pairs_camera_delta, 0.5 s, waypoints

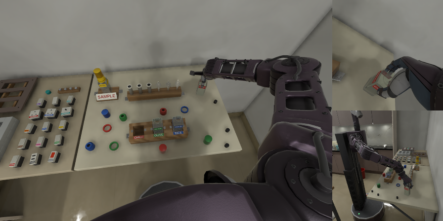R 197 -153 770, 0 54 84, 24 -82 52, 43, tips 13 11 105, 20 66 106, 5 67 106, -8 34 56, -17 32 50. Base. Head -19 58. Camera 662, 0 -54 -84

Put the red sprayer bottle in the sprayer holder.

position x=+0 y=+0 z=+0 grip=-19 thumb thumb_x=+3 thumb_y=+37 thumb_z=-12 index index_x=-2 index_y=-20 index_z=-5 middle middle_x=+0 middle_y=-19 middle_z=-6 ring ring_x=+0 ring_y=+0 ring_z=-3 little little_x=+1 little_y=+0 little_z=-3 | head pan=+0.1 tilt=+0.0
